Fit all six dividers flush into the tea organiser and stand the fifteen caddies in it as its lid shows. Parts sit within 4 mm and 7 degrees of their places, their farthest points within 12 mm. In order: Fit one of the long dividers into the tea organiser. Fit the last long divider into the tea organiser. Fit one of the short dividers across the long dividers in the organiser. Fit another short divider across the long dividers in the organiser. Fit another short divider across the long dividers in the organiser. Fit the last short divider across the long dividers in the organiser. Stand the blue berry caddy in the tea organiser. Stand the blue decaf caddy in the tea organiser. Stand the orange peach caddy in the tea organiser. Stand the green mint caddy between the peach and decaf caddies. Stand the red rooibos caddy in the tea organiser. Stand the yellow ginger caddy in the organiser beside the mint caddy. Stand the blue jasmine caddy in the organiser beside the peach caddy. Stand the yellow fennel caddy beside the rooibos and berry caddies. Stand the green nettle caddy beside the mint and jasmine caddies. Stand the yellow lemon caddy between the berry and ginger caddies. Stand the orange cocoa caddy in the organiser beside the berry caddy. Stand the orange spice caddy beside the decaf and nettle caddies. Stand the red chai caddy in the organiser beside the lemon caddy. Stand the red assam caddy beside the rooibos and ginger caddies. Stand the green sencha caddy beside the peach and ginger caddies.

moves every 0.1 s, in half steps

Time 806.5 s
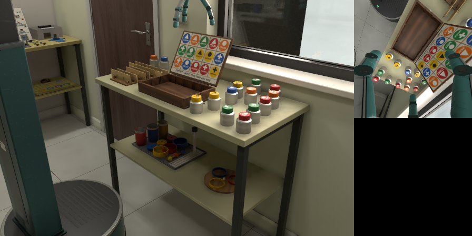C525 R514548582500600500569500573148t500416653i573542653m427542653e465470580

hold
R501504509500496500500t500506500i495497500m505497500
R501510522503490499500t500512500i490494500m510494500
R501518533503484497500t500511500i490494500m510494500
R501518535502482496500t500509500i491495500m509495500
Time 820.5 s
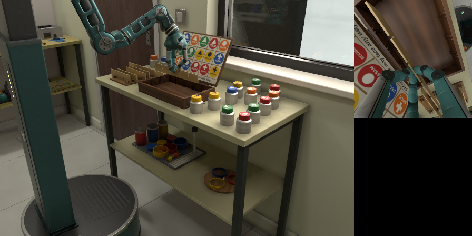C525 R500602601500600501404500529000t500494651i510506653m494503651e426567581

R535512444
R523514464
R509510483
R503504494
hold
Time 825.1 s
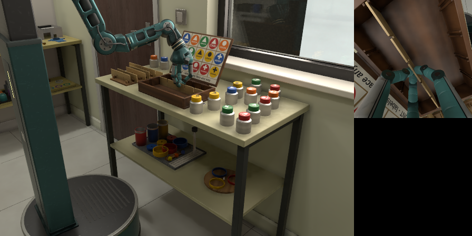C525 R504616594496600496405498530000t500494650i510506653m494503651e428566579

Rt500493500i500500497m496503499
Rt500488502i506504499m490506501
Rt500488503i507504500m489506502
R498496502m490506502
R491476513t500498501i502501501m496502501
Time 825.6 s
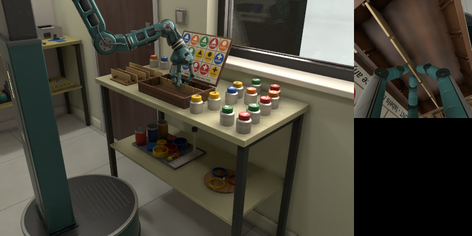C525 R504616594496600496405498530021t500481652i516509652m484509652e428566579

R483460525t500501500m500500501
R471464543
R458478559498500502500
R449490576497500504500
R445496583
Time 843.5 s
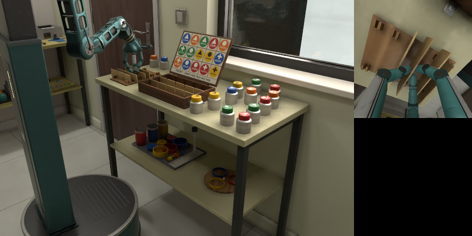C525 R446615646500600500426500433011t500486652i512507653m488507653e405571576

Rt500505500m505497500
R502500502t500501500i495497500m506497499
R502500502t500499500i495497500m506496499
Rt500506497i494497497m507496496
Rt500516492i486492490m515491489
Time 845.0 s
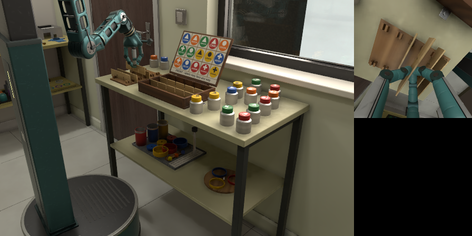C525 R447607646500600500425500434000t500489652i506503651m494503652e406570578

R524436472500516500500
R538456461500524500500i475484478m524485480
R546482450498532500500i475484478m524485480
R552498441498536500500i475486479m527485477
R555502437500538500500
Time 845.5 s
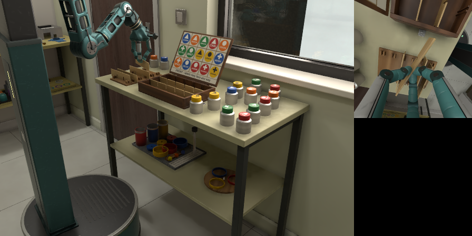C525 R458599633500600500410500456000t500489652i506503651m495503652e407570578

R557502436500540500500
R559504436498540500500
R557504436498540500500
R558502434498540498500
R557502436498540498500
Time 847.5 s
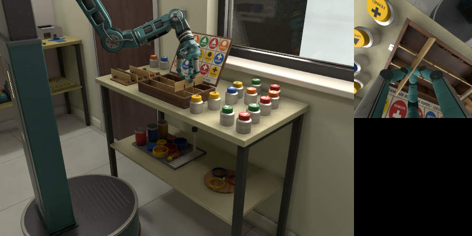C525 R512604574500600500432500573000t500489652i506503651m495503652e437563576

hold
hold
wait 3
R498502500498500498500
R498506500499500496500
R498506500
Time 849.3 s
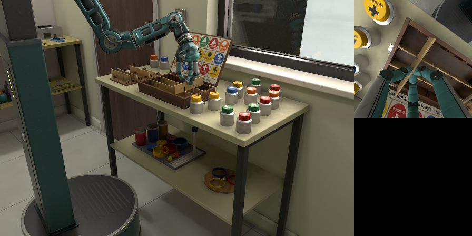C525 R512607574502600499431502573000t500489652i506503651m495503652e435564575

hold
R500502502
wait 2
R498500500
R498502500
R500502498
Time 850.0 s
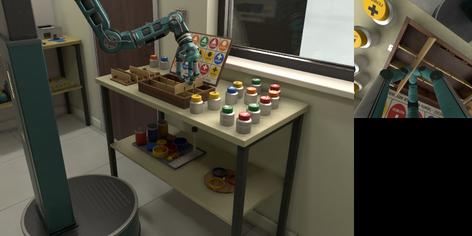C525 R512607574502600499431502573000t500489652i506503651m495503652e435564575

hold
R502502500
R502504500
R500506500
R500506500
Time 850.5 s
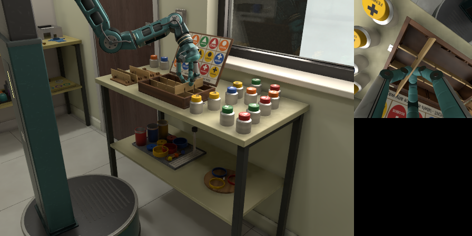C525 R512608574502600499431502573000t500489652i506503651m495503652e435564575

R500508500
hold
hold
hold
R500502502498500500500
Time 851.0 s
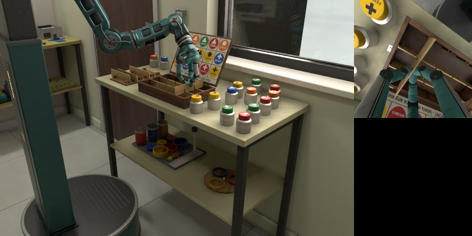C525 R512609574502600499431502573000t500489652i506503651m495503652e435564575

R500506502
R500508502
R498510502
R498510500
R500508498
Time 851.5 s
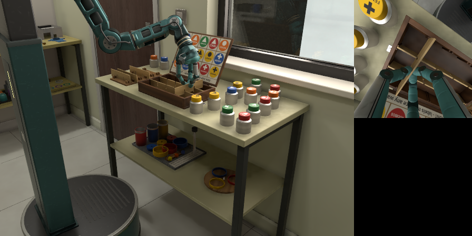C525 R512610574502600498431503573000t500489652i506503651m495503652e435564576

R502508498
R502508500
R500508500
R500508502
R498510502
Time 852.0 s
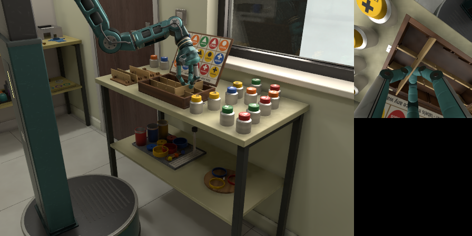C525 R512611574502600498431503573000t500489652i506503651m495503651e435564576

R498510500
R498512500
R498512500500500500500
R500512498
R500510498
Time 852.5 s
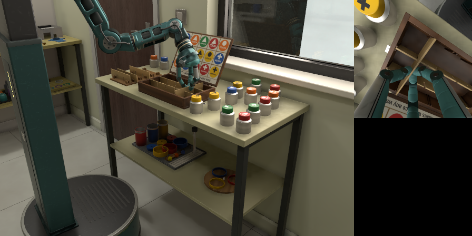C525 R512613574502600498431503573000t500489652i506503651m495503651e434564576

R500512498
R500510500
R498510502
R498510502
R498508500
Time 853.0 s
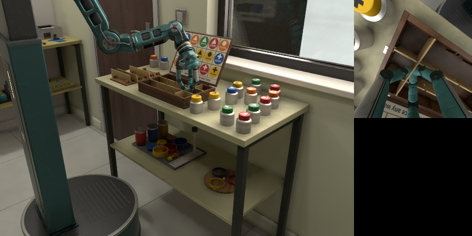C525 R512615574503600498431503573000t500489652i506503651m495503651e434565576

R500508498
R500508498
R500506500
R500508500
hold
hold
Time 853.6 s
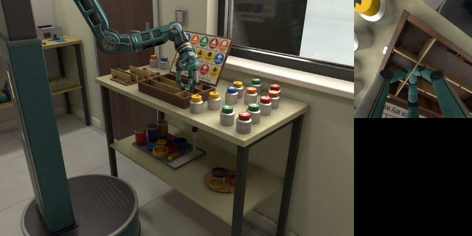C525 R512616574503600498431503573000t500489652i506503651m495503651e434564575

hold
R500504500t500513494i487492491m514492491
R500500500t500499500i499500500m501500500
Ri501500500m499500500
Rt500499500i501501500m499501500
Rt500499499i502501499m499501499
R500496502500498500500t500498499m498501499
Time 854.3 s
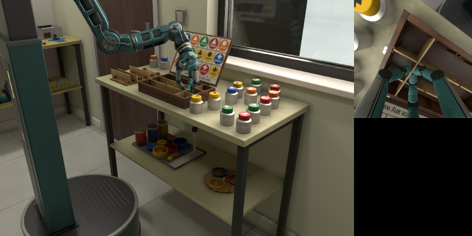C525 R512616574502600498431503573004t500486653i507504651m493504652e434565575

R492478509500494500500t500494499i509505500m491505500
R484460521500488500500t500493499i510506501m491505500
R472464537500480500500i507504502m493504501
R462478548500474500500t500499500m497502501
R454490556500468500500t500503501i500500501
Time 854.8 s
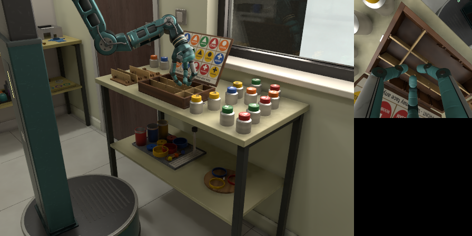C525 R506609581503600498422503563023t500478652i517510652m484509652e429566576

R451498564502464500500
R450500566502464502500
R448500565502464502500
R448500565500462502500
R448500567500462500500
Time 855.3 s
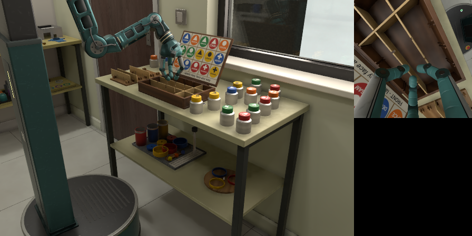C525 R494608596502600499407503537021t500482653i516509653m484509652e417569577

R448500567502462500500
R448500565502464502500
R448498565502464502500
R448498565502462502500
R448500567502462502500
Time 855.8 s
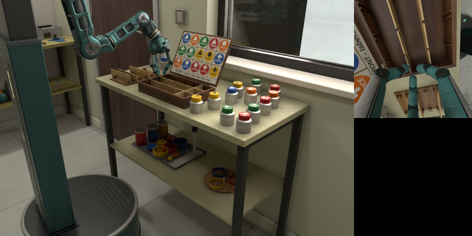C525 R479608616502600500400502499020t500482653i516509653m484509652e411570576

R448500565500464502500
R448500565500464500500
R448498565502464500500
R448498565502462502500
R448498567502462502500
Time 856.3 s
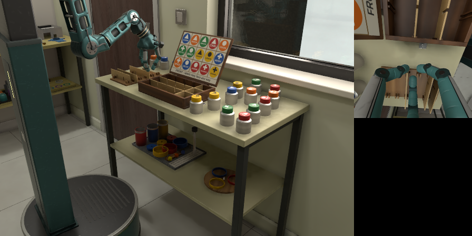C525 R465608633501600500406501466020t500482653i516509653m484509652e408570578

R448500567500464502500
R448500565500464502500
R454500560500466502500
R459502553502470502500
R470508541502478500500
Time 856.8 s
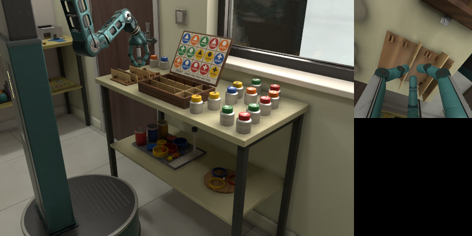C525 R452608650500600500422500438020t500482653i516509653m484509652e409570583

R478512528502484500500
R489508514500490500500
hold
R500500500
hold
hold
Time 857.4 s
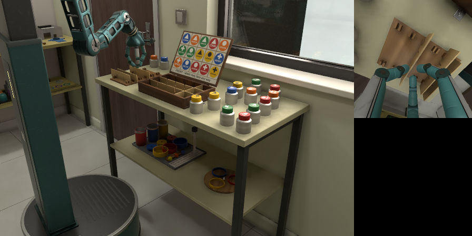C525 R449610654500600500427500432020t500482653i516509653m484509652e409569584

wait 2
R505502493
R511502488
R510502490
R505504497
R500510500
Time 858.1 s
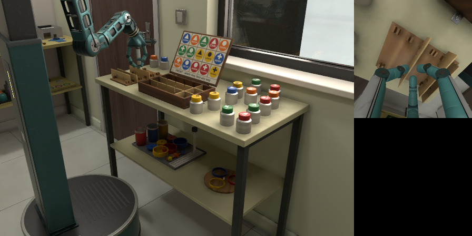C525 R451610652500600500427500432020t500482653i516509653m484509652e409570583

R500514500
R500516500
R500518500
R500516500
R500510500
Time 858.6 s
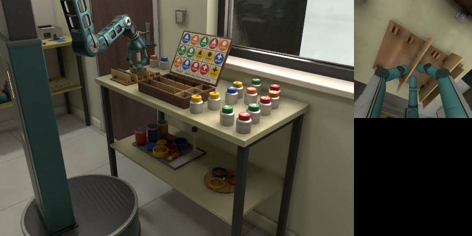C525 R451614652500600500427500432020t500482653i516509653m484509652e408570582

hold
hold
hold
R500502500t500506500i495497500m504498500
hold
Rt500506500i495497500m504497500
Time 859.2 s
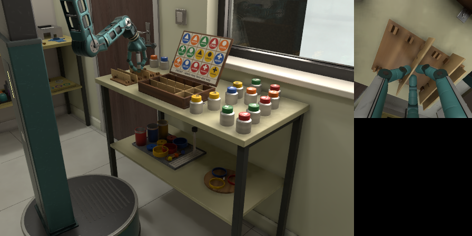C525 R451615652500600500427500432012t500487653i512507653m487508653e408570582

Rt500506500i495497500m504497500
Rt500506500i495497500m504497500
Rt500500499i494497499m505497500
Ri493496499m506497500
Ri497498498m506496499
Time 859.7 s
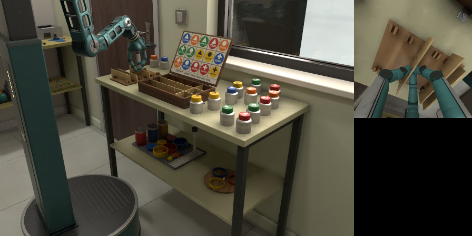C525 R451615652500600500427500432004t500487653i507504654m492505654e408570582

Rt500508497i494496496m506497496
Rt500517492i484490488m515491489
Rt500524486i474485479m524486480
Rt500526484i472483477m526485478
Ri473484478m525485479
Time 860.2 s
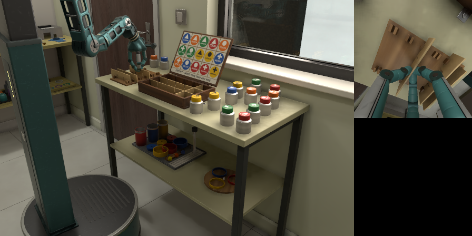C525 R451615652500600500427500432000t500489653i506503652m494503651e408570582

R500496500t500524485i474484478
R500492500i474484479
R500486500
R500470500i474484479m524485480
R500452498i474484479m524485480
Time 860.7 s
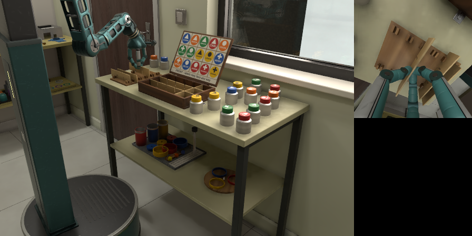C525 R451610652501600500427500432000t500489653i506503652m494503651e408570583

R508438489500506502500i475484479m524485480
R516434479500514502500t500525485i475483479m524485480
R525454466500522500500i475483479m524484480
R531478457500528500500i475483479m524484480
R538496450498534500500i475483479m524484480
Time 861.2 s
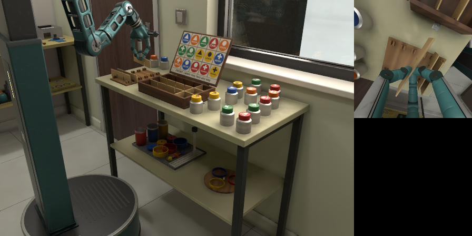C525 R457599644500600501416500446000t500489653i506503652m494503651e410569584

R541502447498536500500i475483479m524484480
R541504445500536500500i475483479m523484480
R542502443500538500500i475483479m523484480
R544502443498538500500i475482479m523484480
R543504445498538500500i475482479m523484480
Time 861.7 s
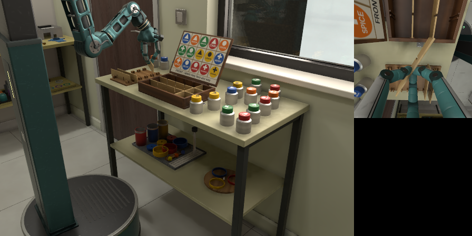C525 R467600631500600500403500474000t500489653i506503652m494503651e411570580

R543504445500536500500i476482478m523484480
R541502445500536500500i476482478m523484480
R542502443498538500500t500525484i476482478m523483480
R542502443498538498500i476482479m523483480
R543502445498536498500i476482479m523483480
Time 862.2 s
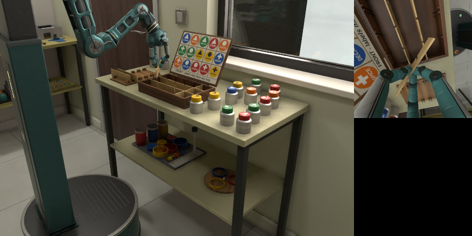C525 R479601614500600500401500512000t500489653i505503652m494503651e414570579

R543502445498536500500i476482479m523483480
R541502445500538500500i476482479m523483480
R542504443500538500500i476481479m523483480
R544502443498536500500i476481479m522483480
R544502443498536500500i476481479m522483480
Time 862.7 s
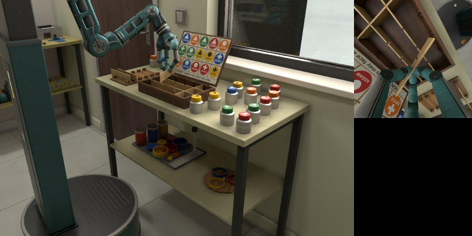C525 R491601599500600500410500544000t500489653i505503652m494503651e420569579

R541502445500538500500i477481479m522483480
R539504445500538500500i477481479m522483481
R538504450498534498500i477481479m522483481
R533504456498528500500i477481479m522483481
R525508466498522500500i477481479m522483481
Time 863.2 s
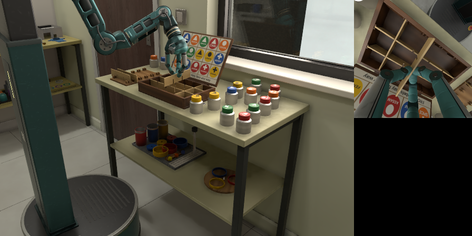C525 R500602586500600500428500570000t500489653i506503652m494503651e428566578

R517512477498516500500i477481479m522483481
R508510489i477481479m522483481
Ri477481479m522483481
Ri477481479m521483481
Ri477481479m521483481
Ri477481479m521483481
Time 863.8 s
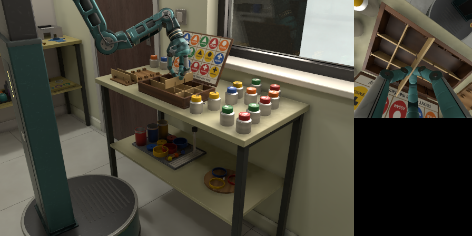C525 R502604584500600499432500573000t500489653i505503652m494503651e430566578

Ri477481479m521483481
Rt500526484i477481480m521483482
Ri478481480m521483482
Ri478481480m521483482
Ri478480480m521483482
Ri478480480m521483482
R502502500498500500500t500526483i478480480m521482482
R502504502494500499500i478480480m520482482
R502506502i478480480m520482482
Ri478480480m520482482
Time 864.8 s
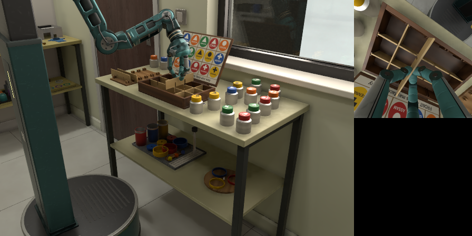C525 R502605584500600497432503573000t500489652i506503652m494503651e430566579

R500504500i478480480m520482482
R500506500i478480480m520482482
R500506500i478480480m520482482
R500504502i478480480m520482482
R498502502i479480480m520482482
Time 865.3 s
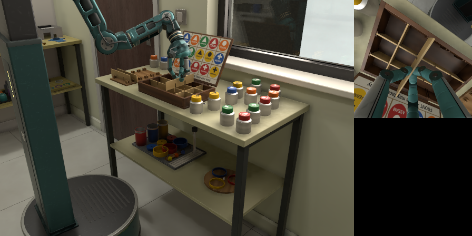C525 R502606584500600497432503573000t500489652i506503652m494503651e430566579

Ri479480480m520482482
R498500498i479480480m520482482
R500500498i479480480m519482483
R502502498i479480480m519482483
Ri479480480m519482483
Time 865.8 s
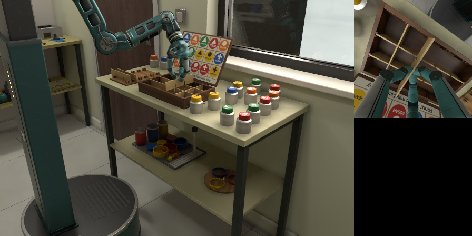C525 R502607584500600497432503573000t500489652i506503652m494503651e429566579

R502500502i479480481m519482483
R500500502i479480481m519482483
R498502502i479480481m519482483
Ri479480481m519482483
R498502500i479480481m519482483
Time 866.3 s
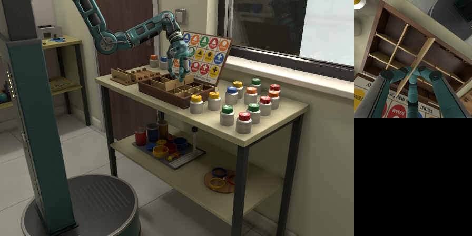C525 R502607584501600497432503573000t500489652i506503652m494503651e429566579

R500502498i479480481m519482483
Ri480480481m518482484
R502502498i480479481m518482484
R502504500i480479481m518482484
R500506500i480479481m518482484
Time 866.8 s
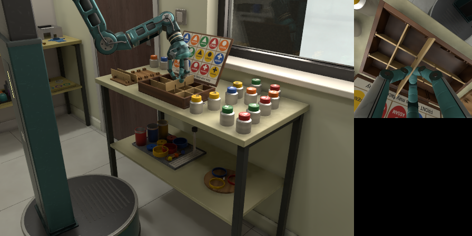C525 R502608584500600497432503573000t500489652i506503652m494503651e429566578

R500506502i480479481m518482484
R500506502i480479481m518482484
R500506500i480479481m518482484
R500504500i480479481m518482484
Ri480479481m518482484
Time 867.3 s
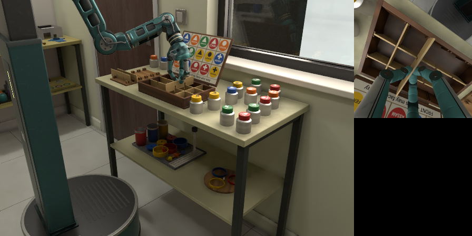C525 R502609584500600497432503573000t500489652i506503652m494503651e429566578

Rt500527482i480479481m518482484
Ri480479481m517482484
Ri480479481m517482484
Ri480479481m517482484
Ri481479481m517482484
R502502502i481479481m517482484
R500504502i481479481m517482484
R500506502i481479481m517482484
R500506500i481479481m517482484
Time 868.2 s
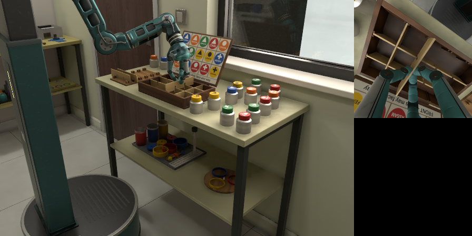C525 R502609584501600497432503573000t500489652i506503652m494503651e429566578

R500506498i481479481m517482484
R502508498i481479482m517482485
R502508500i481479482m516482485
R502506500i481479482m516482485
R500506502i481479482m516482485
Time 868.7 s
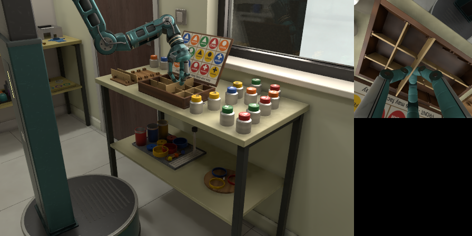C525 R502611584500600497432503573000t500489652i506503652m494503651e429566578

R498506502i481479482m516482485
R498506500t500524485i473484477m526485478
R498508500
R500510498
R500512498
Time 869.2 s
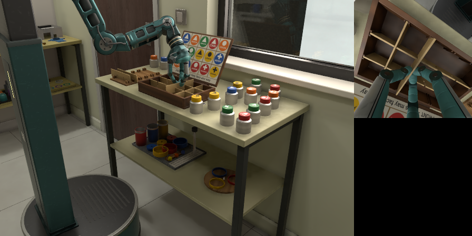C525 R502612584501600497432503573000t500489652i505503652m494503651e428566578

R500512498
R500512500
R500510500
R498510500
R498512500
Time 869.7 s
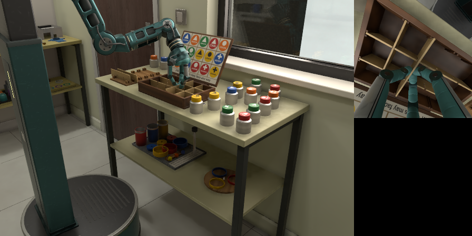C525 R502614584500600497432503573000t500489652i505503652m494503651e428566578

R500510500
R500508498
R500506500
R500504500
R500504500
hold
